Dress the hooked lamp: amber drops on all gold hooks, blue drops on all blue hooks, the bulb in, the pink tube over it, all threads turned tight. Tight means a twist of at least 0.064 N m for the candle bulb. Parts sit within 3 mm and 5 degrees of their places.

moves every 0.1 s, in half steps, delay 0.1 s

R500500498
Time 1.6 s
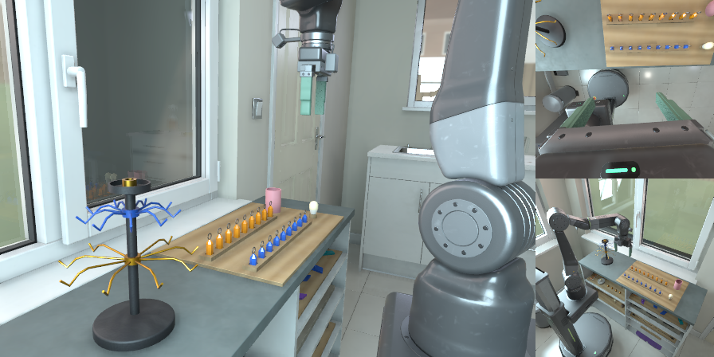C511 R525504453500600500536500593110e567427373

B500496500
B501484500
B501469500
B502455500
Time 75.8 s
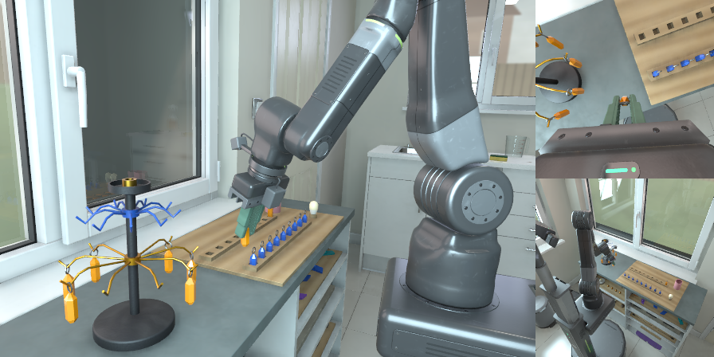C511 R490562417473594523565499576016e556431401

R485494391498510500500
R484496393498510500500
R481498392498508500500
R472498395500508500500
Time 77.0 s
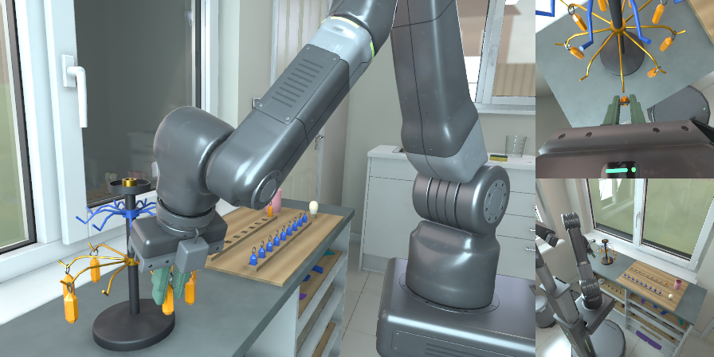C511 R466567369476593528576500565016e537444374

R502498500
hold
hold
hold
R503500505
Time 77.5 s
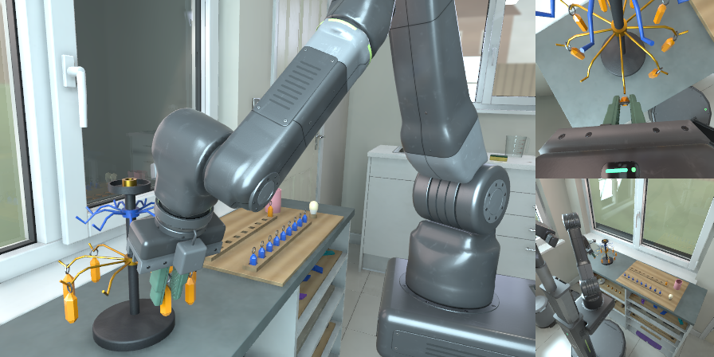C511 R466567369476593528576500565016e537444374

hold
hold
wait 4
R496506507
R491516515
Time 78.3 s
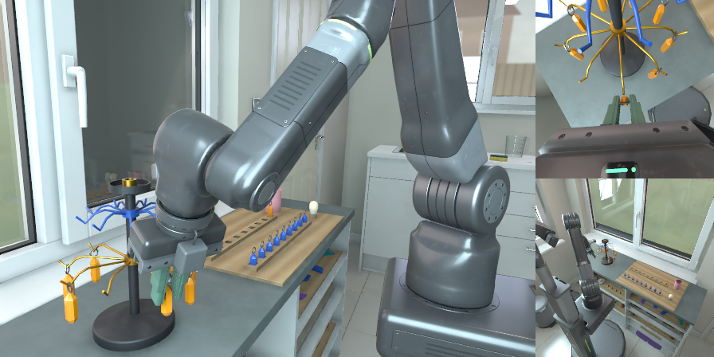C511 R466567369476593528576500565016e537444374

R489518516
R491516515
R493514513
R493514513500500500516
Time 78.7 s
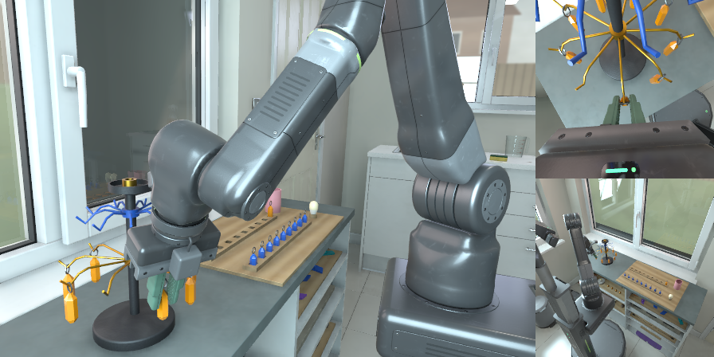C511 R464571372476593528576500565016e533446374

R494512511
R495510507
hold
R502500502
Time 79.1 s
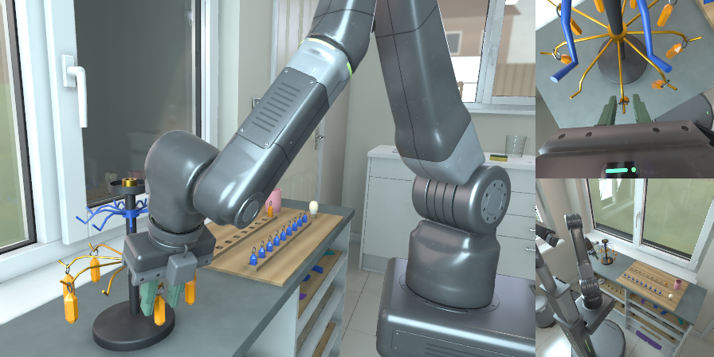C511 R462574374476593528576500565032e531447374

hold
hold
hold
hold
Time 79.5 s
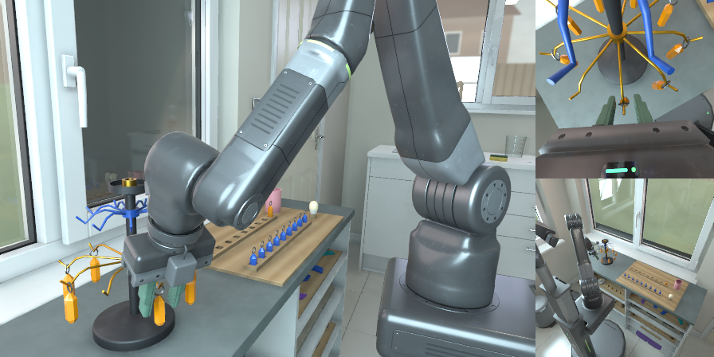C511 R462574374476593528576500565032e531447374

R502496498
R510478492
R517456485
R528432481
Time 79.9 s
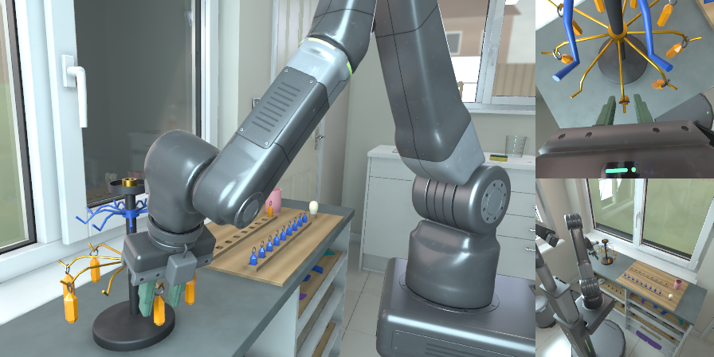C511 R464569372476593528576500565032e534445375

R537418487
R541430529500496500500
R541454573500494500500
R536474599500492500500
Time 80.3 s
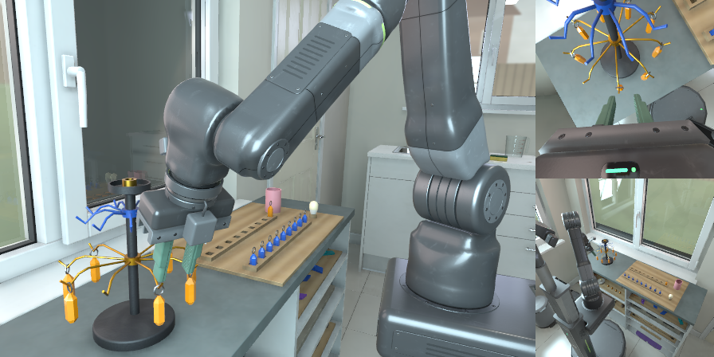C511 R472555378475593528575500567032e548436383

R532486604498492500500
R532496606498492500500
R530502606500494500500
R528504605502494500500
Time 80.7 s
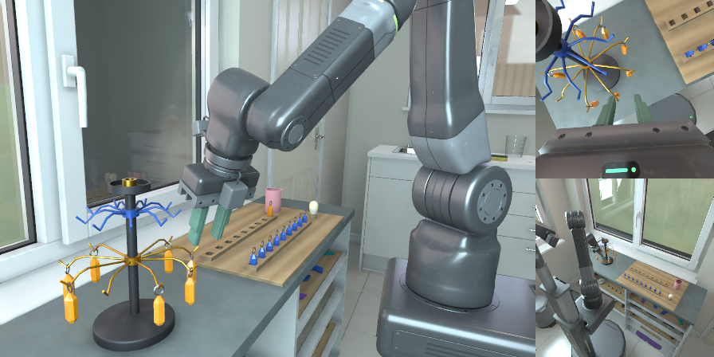C511 R478554398474593525571501571032e555431395

R528506605502492500500
R528506605500492500500
R528508607500492498500
R526508607502494498500
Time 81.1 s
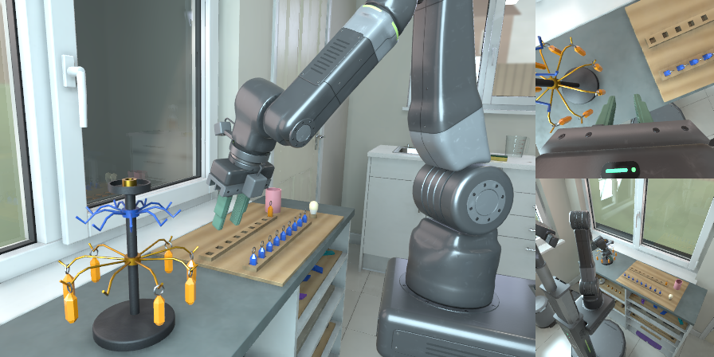C511 R484555421472593523567501575032e558430403

R526508605502494500500
R526508605502492500500
R526508607502492500500
R526510607500494500500
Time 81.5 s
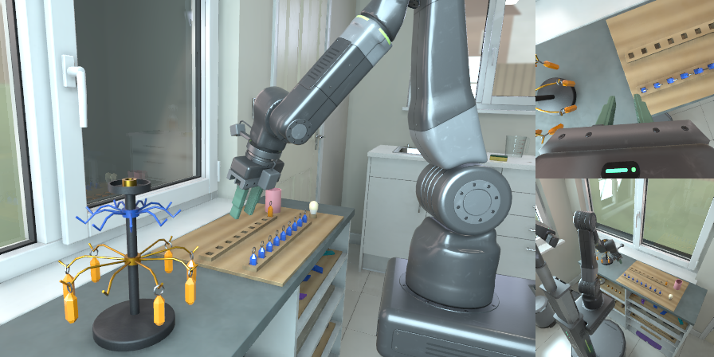C511 R489557443471593522562501578032e558430411

R526510607500494500500
R524508607502494500500
R524508607502494498500
R524510607502492498500
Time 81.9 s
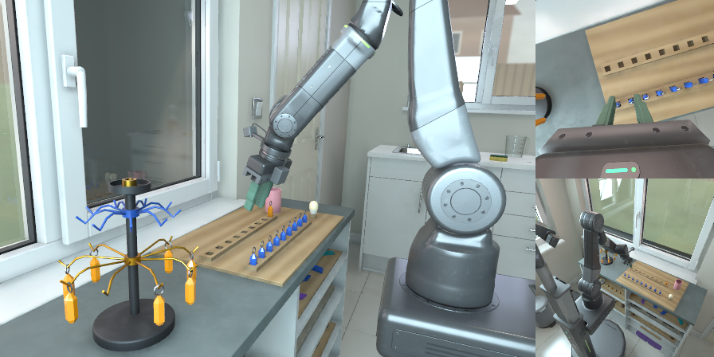C511 R495560467470593521558501581032e555432421

R526512607502492500500
R526510607500494500500
R524510607500494500500
R524512605502492500500
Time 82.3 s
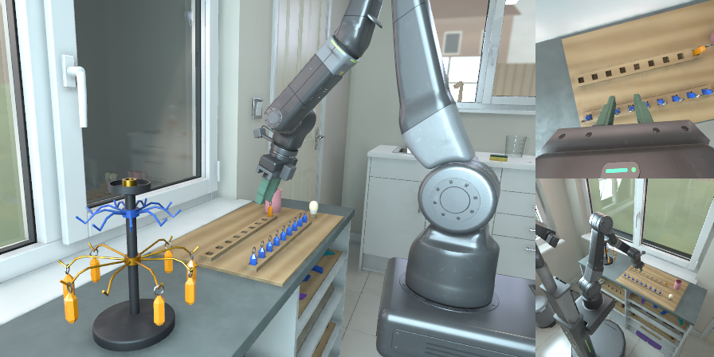C511 R500562490469593519553501584032e552435434

R524512605502492498500
R524512605502492498500
R524512605502492500500
R525514603502494500500
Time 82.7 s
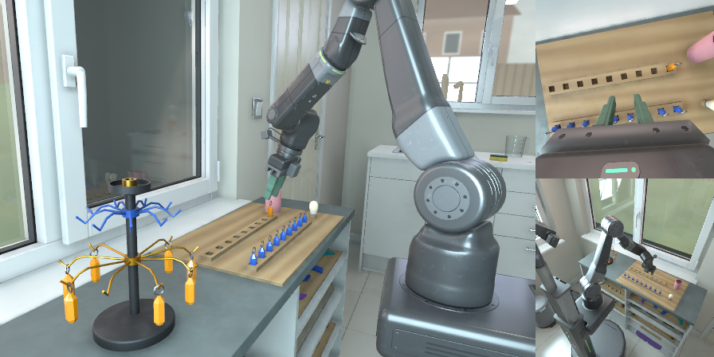C511 R505565513468593517548500588032e551441449

R525514603502494500500
R521518600500494500500
R516522593500494500500
R507528567502496500500
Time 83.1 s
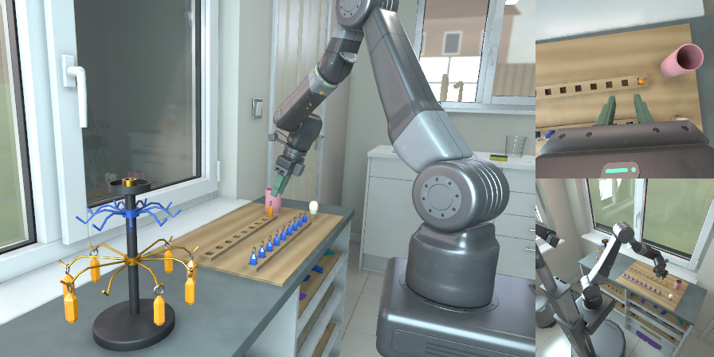C511 R510570538466593515543501590032e550450465

R501528537502498500500
R497516514
hold
hold
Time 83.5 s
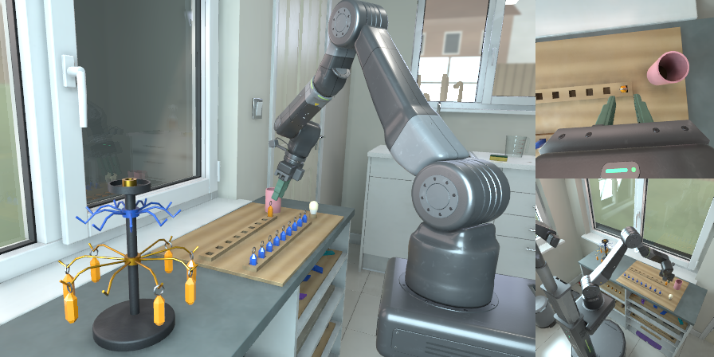C511 R510574544466593515542500591032e549454470

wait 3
R501498496
R499496494
hold
hold
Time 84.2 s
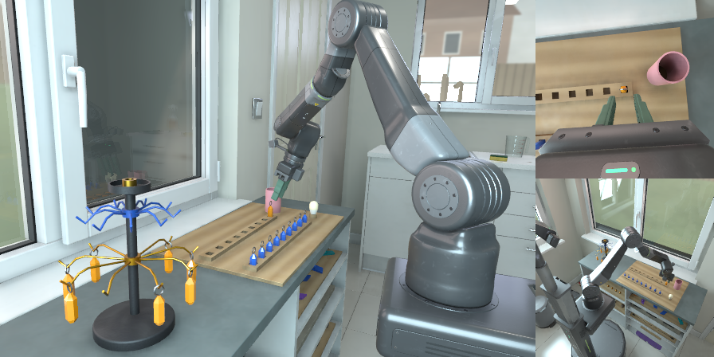C511 R510574543466593516542500591032e549454469

hold
R492524500
R483548505
R478554506
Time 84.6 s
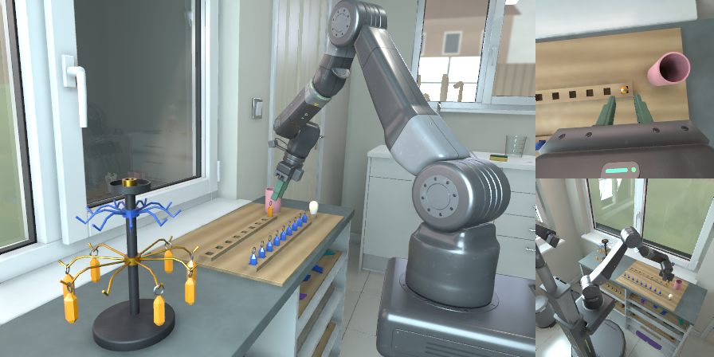C511 R508577543466593516542500591032e547457472

R481544504500498500468
R489526502
R498510500502500500500
R500500498
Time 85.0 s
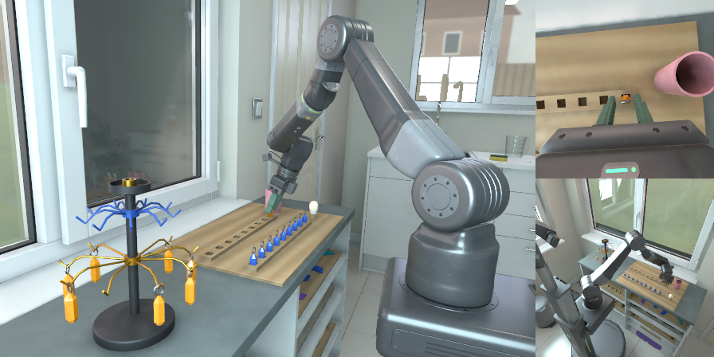C511 R505586545466593515542500591017e544462475

hold
hold
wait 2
R500480498
R499460494
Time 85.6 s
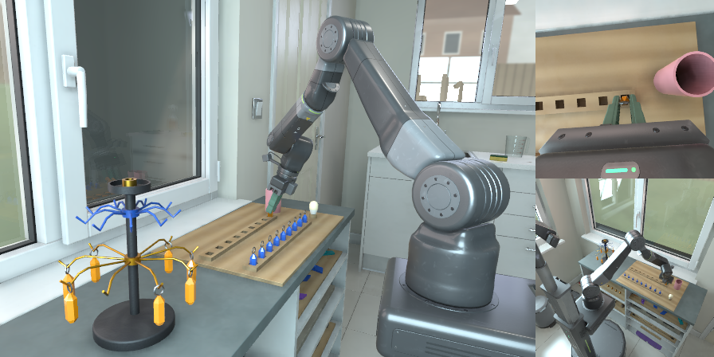C511 R505586545466593516542500591016e544461475

R498440471498504500500
R495436444498508498500
R492448417498512498500
R489466400496514497500
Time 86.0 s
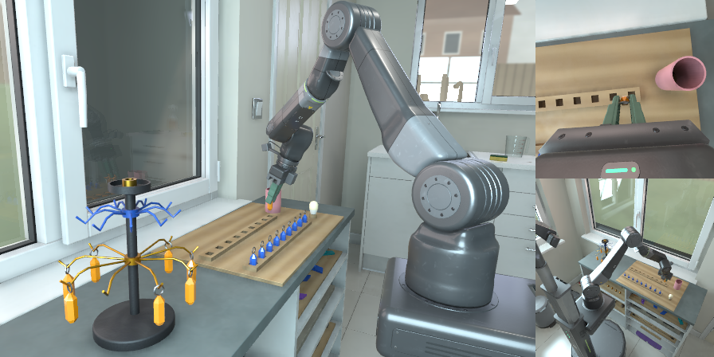C511 R504574537468593517545500589016e546451463

R489476392497514495500
R489480390497514495500
R489482390496516497500
R489484390496516497500
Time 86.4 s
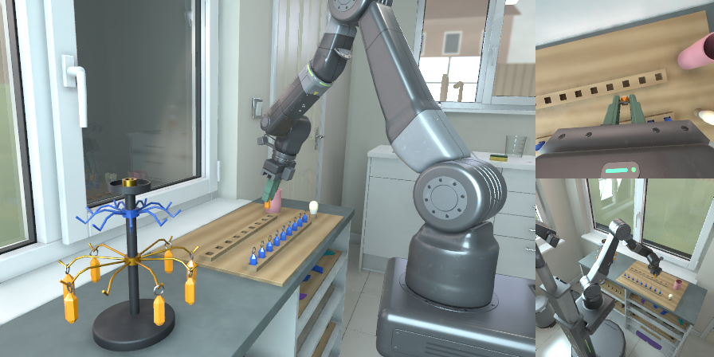C511 R501569514472594518555500583016e546442447

R489484390497516495500
R489484390497516495500
R489486390496516497500
R489486390496516497500
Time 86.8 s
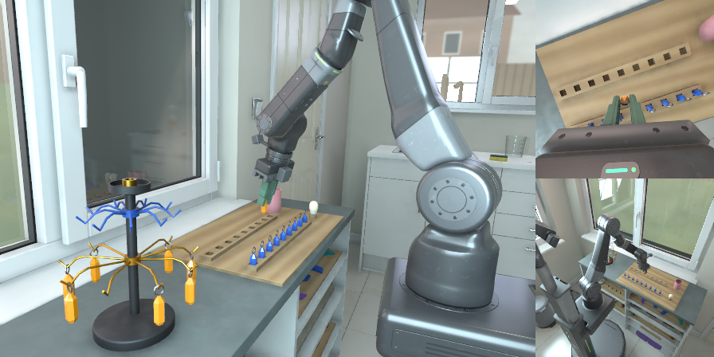C511 R499566490478596519565500576016e548436432

R489488392496516497500
R489488392498516498500
R487488389498516498500
R487488389496516497500
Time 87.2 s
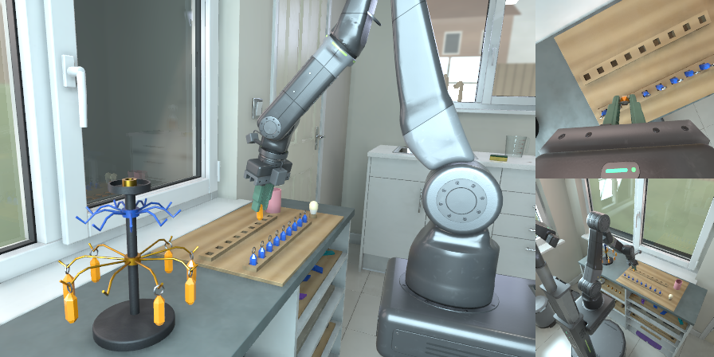C511 R496563466482596521573499568016e551433419

R487490391496516497500
R487490391498516498500
R487490391498518498500
R487490391498518498500
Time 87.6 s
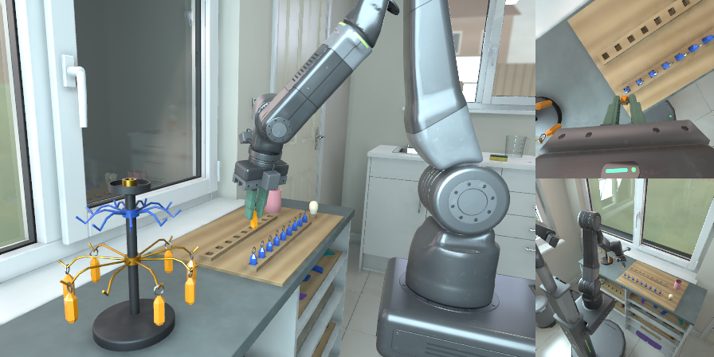C511 R493560440487597523582497557016e554431409

R487490391498516498500
R485490391498516498500
R483490391498518498500
R481492390498518498500
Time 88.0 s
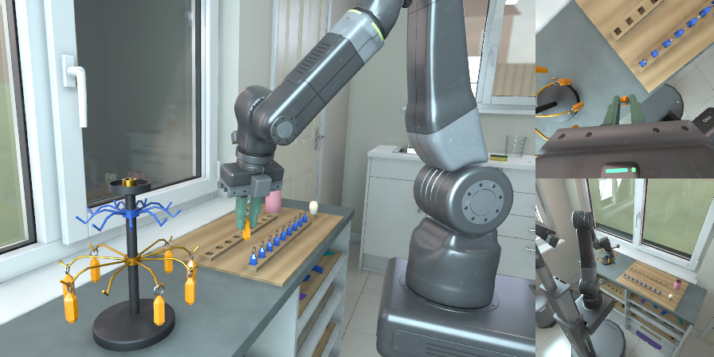C511 R490558416492597524588496547016e554431400

R479494392498518498500
R476494393498518498500
R472494395500518498500
R468496396500518500500
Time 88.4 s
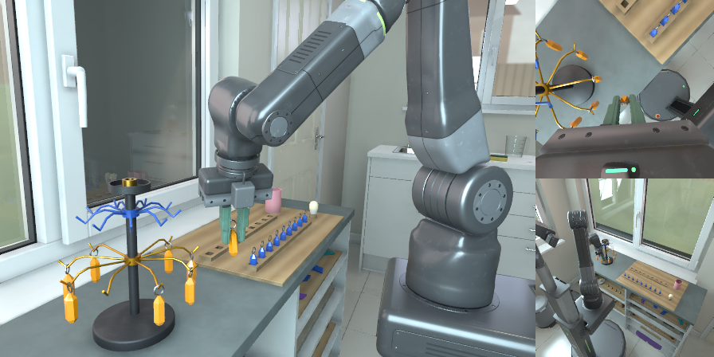C511 R485557396496597526593495536016e550434390

R461498397500518500500
R456498402502518500500
R445502408504518503500
R435506416504518503500
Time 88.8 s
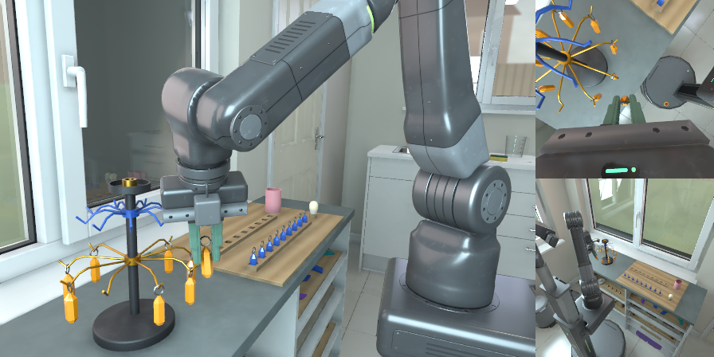C511 R476556373499596528597494523016e541440378

R424512432505520505500
R412518448509520506500
R408526472509520508500
R410532492509518508500
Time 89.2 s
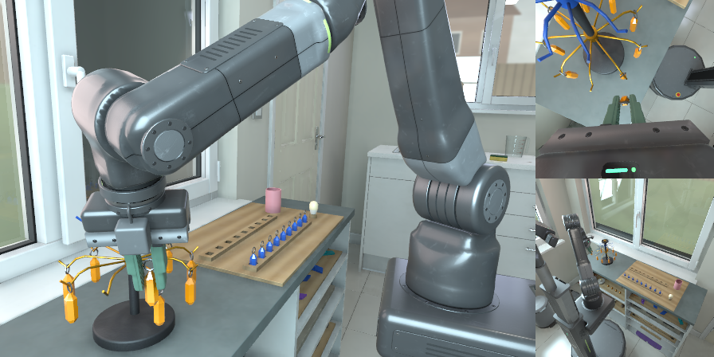C511 R459560359501594534600496508016e526453367

R436530512507512505500
R467528522
R491514516501500504500
R500504508
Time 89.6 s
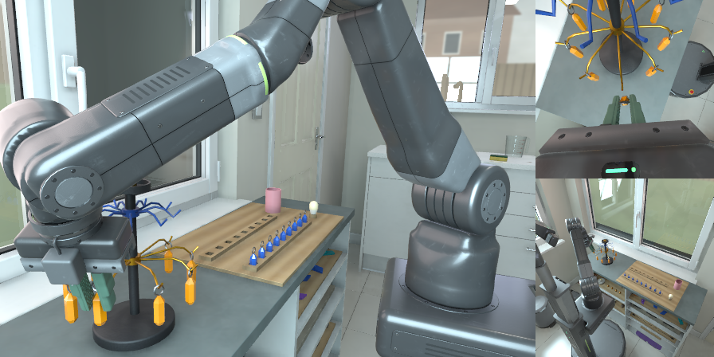C511 R447567361501593537600499500016e519460366

hold
hold
R502498500
hold
R504498503
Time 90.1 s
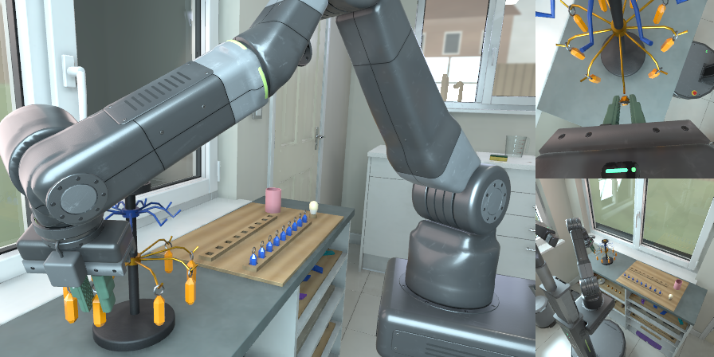C511 R447567362499593538600500501016e519460366

R503498505
hold
hold
hold
R502506509
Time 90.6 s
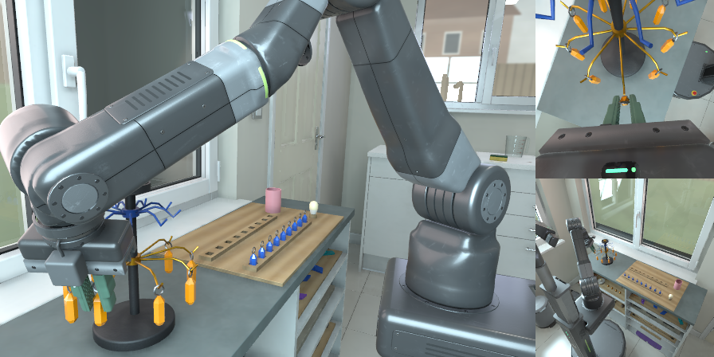C511 R447567362499593538600500501016e519460366

R503516515
R502518519
R503514517
R503514517
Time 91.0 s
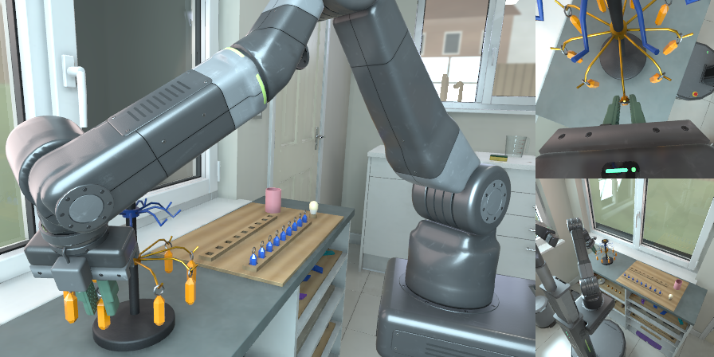C511 R447570365500593537600500501016e517461367

R503512515500500500516
R502510513
R502508509
R503504505
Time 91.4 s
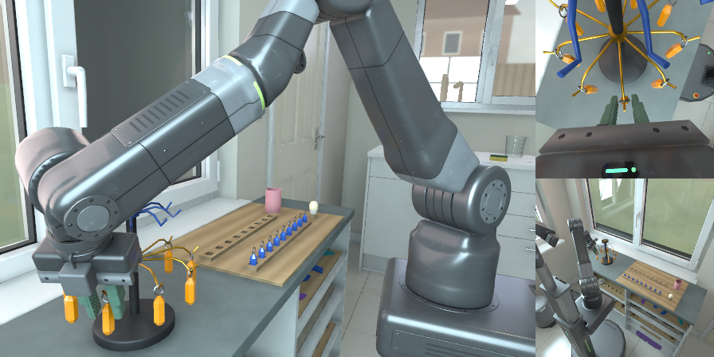C511 R447573368500593537600500501032e516462367

hold
hold
hold
hold
